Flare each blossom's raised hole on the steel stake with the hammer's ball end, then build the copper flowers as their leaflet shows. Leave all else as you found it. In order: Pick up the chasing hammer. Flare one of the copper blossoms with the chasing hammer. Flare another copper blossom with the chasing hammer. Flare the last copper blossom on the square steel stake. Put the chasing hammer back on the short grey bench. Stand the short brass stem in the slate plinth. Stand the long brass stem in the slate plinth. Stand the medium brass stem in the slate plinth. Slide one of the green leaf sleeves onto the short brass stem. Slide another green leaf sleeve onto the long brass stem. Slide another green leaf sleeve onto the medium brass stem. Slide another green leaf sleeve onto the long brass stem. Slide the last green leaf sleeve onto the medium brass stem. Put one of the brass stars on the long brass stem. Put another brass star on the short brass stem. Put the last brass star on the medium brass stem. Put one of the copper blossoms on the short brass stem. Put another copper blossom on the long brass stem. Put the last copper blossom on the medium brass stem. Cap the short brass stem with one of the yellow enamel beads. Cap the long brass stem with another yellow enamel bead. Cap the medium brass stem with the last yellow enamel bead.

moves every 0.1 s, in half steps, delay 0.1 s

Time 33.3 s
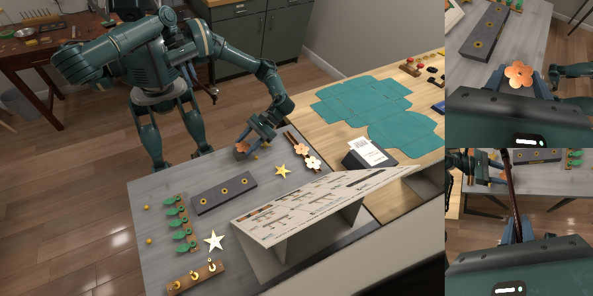C553 R475618410534584458422500437013e406575377 L514663373432560459449500586055e549642469

R564580459 L496516498
R562588461498498498500
R560590463500496498500
R550584468
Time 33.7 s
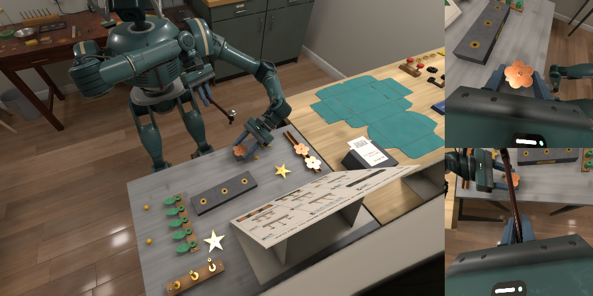C553 R490637400534584459424500435013e414588375 L513665372431560458448500586055e548643469

R535574476
R521550487
R510528494
R502514498
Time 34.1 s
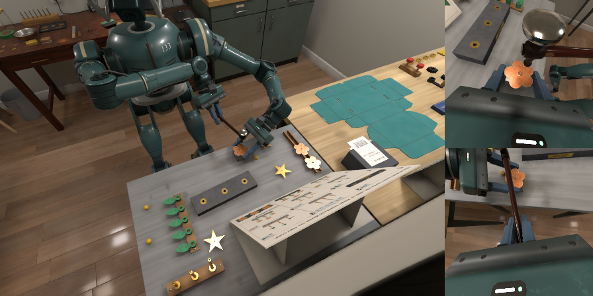C553 R497651396535585460424500435013e417595374 L513665372431560458448500586055e548643469

R502506498
hold
R500500500
hold
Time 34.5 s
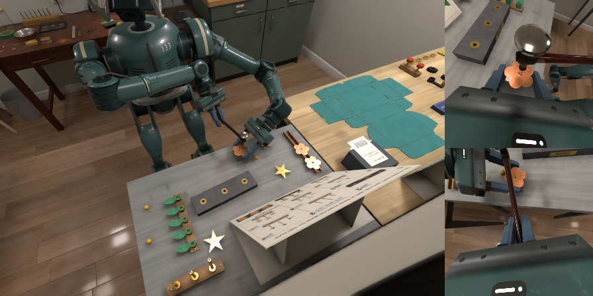C553 R497653396535584460424500435013e417595374 L513665372431560458448500586055e548643469

R500500500
hold
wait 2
R507462484483500487500 L500504500
R515420471467500472500 L500502500
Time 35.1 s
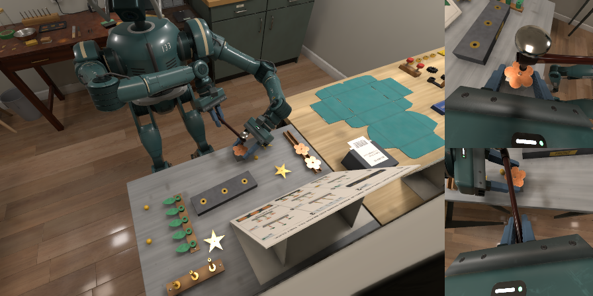C553 R497652395536583458424500435013e417593375 L513665372431560458448500586055e548643469

R517396471465500470500
R513420483477500481500
R487584515519500517500e508536492
R462724542554500547500e523612481
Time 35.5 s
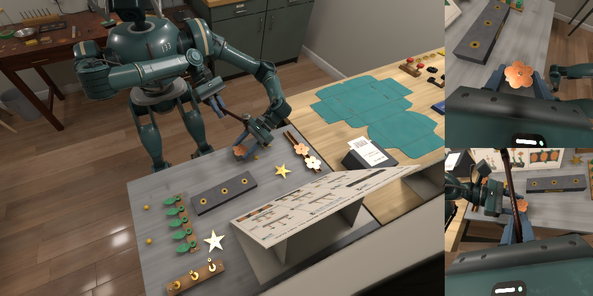C553 R500637391548568444424500435013e416589375 L512665372432560458448500586055e548643469

R479620523529500523500e512562491
R511426488483500483500e492460506 L500502500
R525334471460500466500e483412515
R523360473465500472500e485430515
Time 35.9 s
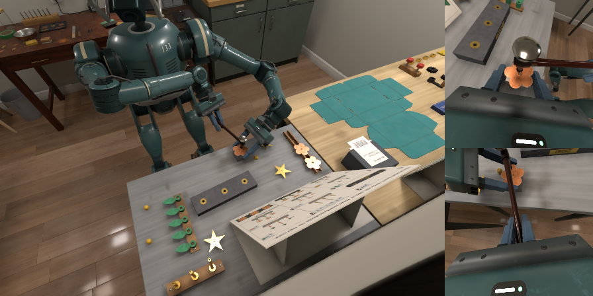C553 R497653394540579454424500435013e416594374 L512665372432560459448500586055e548643469

R494548508512500511500e504524494
R464712540552500544500e523610481
R481618523527500523500
R513426487483500483500
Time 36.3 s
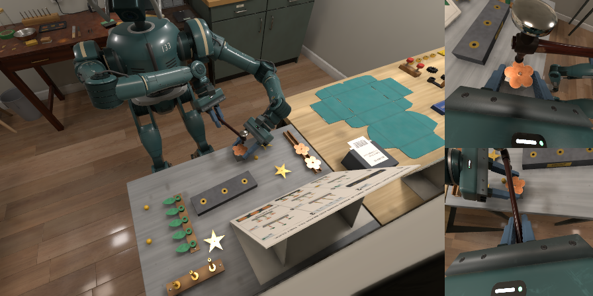C553 R496663396533586461424499435013e418598374 L512665372432560459448500586055e548643469

R525336471462500466500 L500502502500500500500
R523362475465500470500
R494550508512500511500e506522496
R464712538550500544500e521606481
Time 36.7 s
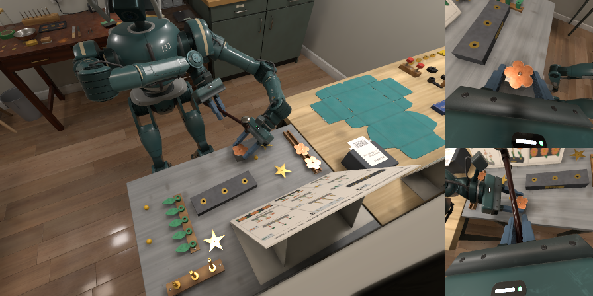C553 R500636391548567444424500435013e415586376 L512665372431560459449500586055e548643469

R479618523527500523500
R508442494488500489500
R506424494490500492500
R492494508510500508500
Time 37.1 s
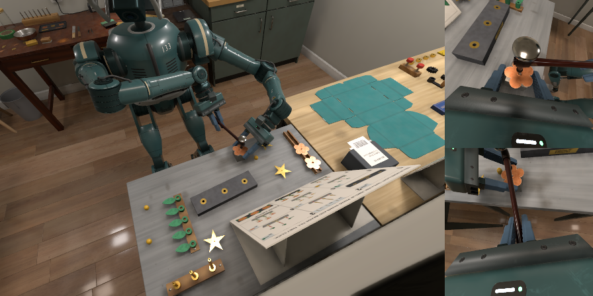C553 R497651394539580454424500435013e416593374 L512665372431560459449500586055e548643469

R492524508512500511500
R496520504
R500510502
R500504500
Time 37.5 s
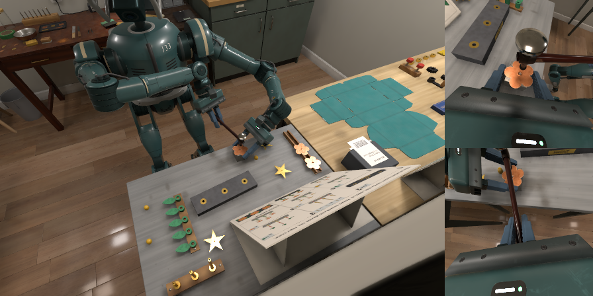C553 R496654395535585459424500435013e417595374 L512665372431560459449500586055e548643469

hold
hold
hold
R513452487483500485500
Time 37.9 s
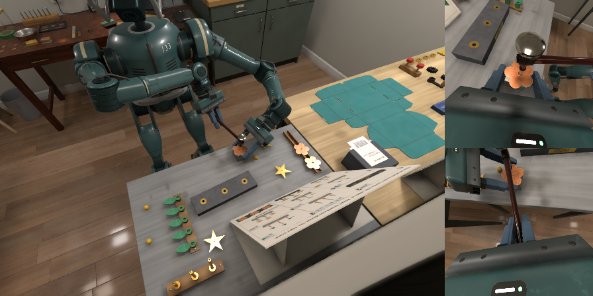C553 R496655395535585459424500435013e417596374 L512665372431560459449500586055e548643469

R523404473467500470500
R523384473465500470500
R515418483477500481500
R487584513519500517500e508536492
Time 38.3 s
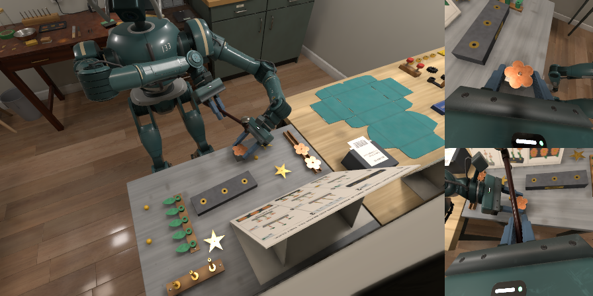C553 R500636391548567444424500435013e415587376 L512665372431560459449500586055e548643469

R462724542554500547500e525610481
R479618525529500523500
R511426488483500483500
R525336469462500466500
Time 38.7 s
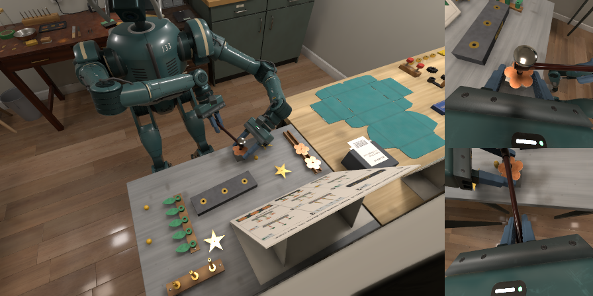C553 R497652394540579454424500435013e416594374 L512665372431560459449500586055e548643469

R523360473465500472500
R494548508512500511500e508522498
R466712540550500544500e525608483
R481618523527500523500e512560491
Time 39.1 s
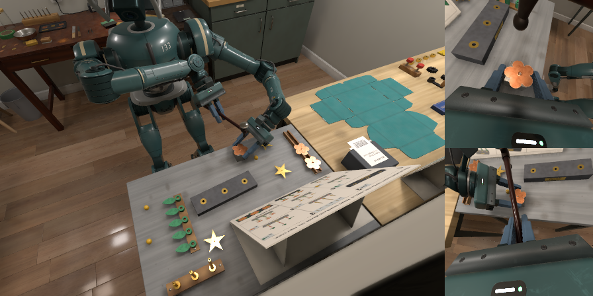C553 R496659395535583458424499435013e417597374 L512665372431559459449500586055e548643469

R511428488483500483500e492458506
R525336469462500466500e481412515
R523362473465500470500
R494548510512500511500
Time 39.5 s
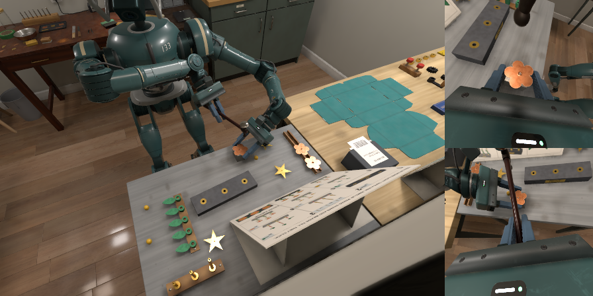C553 R500636391548567444424500435013e414585376 L512665372431559459449500586055e548643469

R466710540552500544500
R481618523529500523500
R511428488483500485500e492454508
R525336471461500468500e483406517
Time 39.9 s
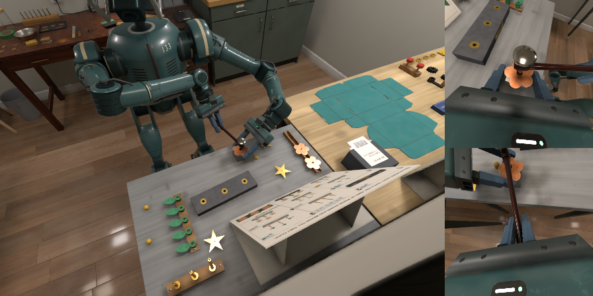C553 R497652394540580454424500435013e416593374 L512665372431560459449500586055e548643469

R523360473465500470500e485428517
R494550508512500509500e506526494
R464712540550500544500e525610481
R481618523527500525500
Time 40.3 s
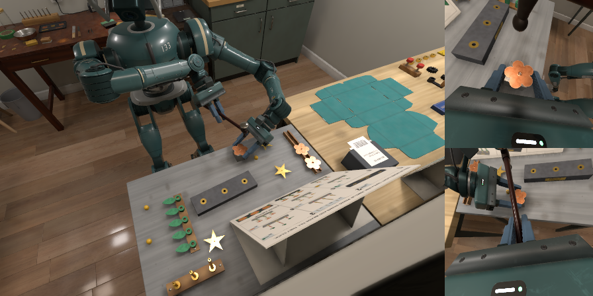C553 R497651393540579453424500435013e415589375 L512665372431560459449500586055e548643469

R511428488483500485500
R525336471462500466500
R523362473465500470500
R494550508512500511500e506522496
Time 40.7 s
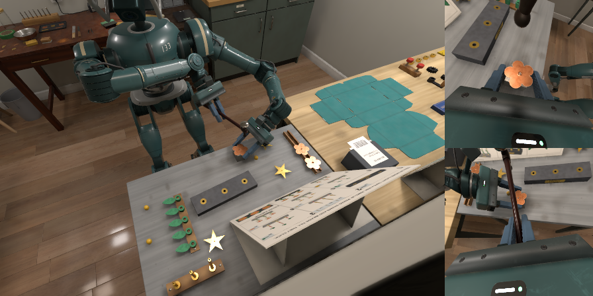C553 R500636391548567444424499435013e415585376 L512665372431560459449500586055e548643469

R464712540552500544500e521608479
R481618525529498523500e511558488
R513426489483500483500
R525336469462500466500
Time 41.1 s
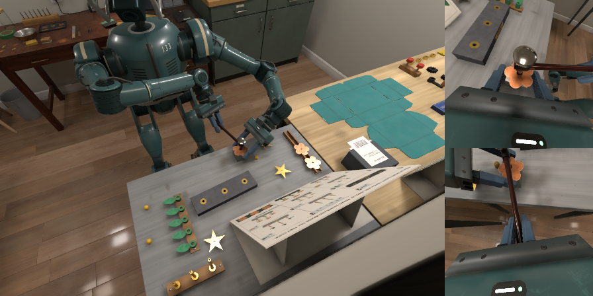C553 R497657395537583457425500434013e417597374 L512665372431560459449500586055e548643469

R523360473465500470500
R494548508512500511500
R466712540550500544500e525610481
R481618523527500523500e516560493
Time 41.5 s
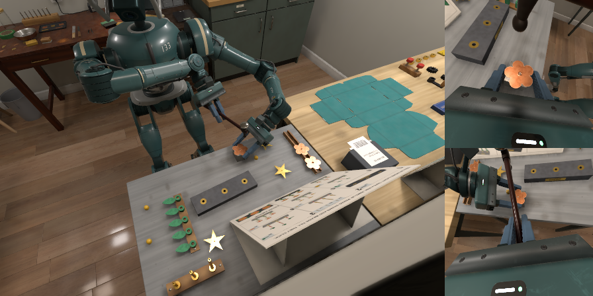C553 R497651393540579454424500434013e415589375 L512665372431560459449500586055e548643469

R506440492487500487500e494464506
R504426494490500492500
R494494510510500508500
R494524508512500511500
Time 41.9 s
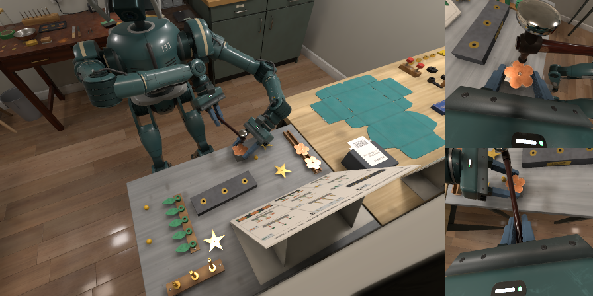C553 R496652395536583458424500435013e416593374 L512665372431560459449500586055e548643469

R496520504
R498512500
hold
hold
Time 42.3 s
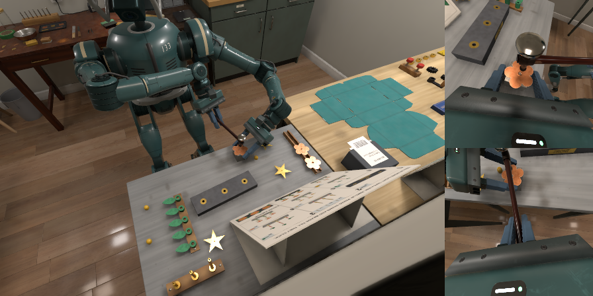C553 R496655395535584459425499434013e417594374 L512665372431560459449500586055e548643469

hold
R513452487483500485500
R523404473467500472500
R523384473465500470500
R515418481477500479500
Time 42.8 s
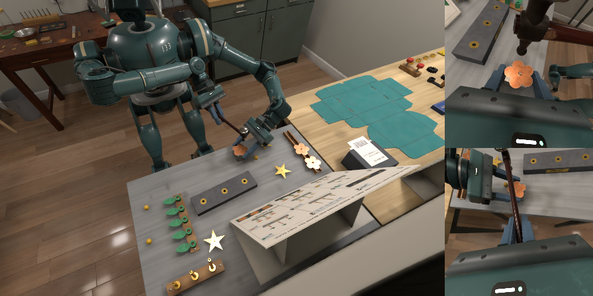C553 R499641392545572447424499435013e415586376 L512665372431560459449500586055e548643469

R487584513519500517500e510540492
R462724542554500549500e527610481
R481620525529500525500
R513426489483500483500
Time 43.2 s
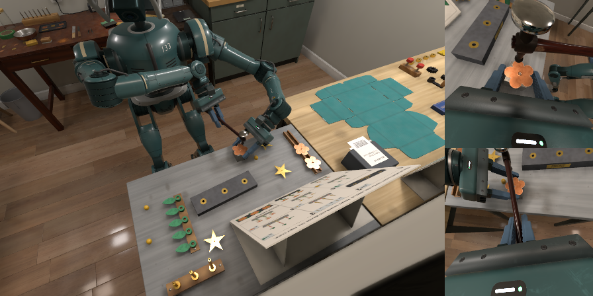C553 R495662395533586460424499435013e418597374 L512665372431559459449500586056e548643469

R525336471462500466500
R523360473465500470500
R494548508512500511500
R464712540552500544500e525608481
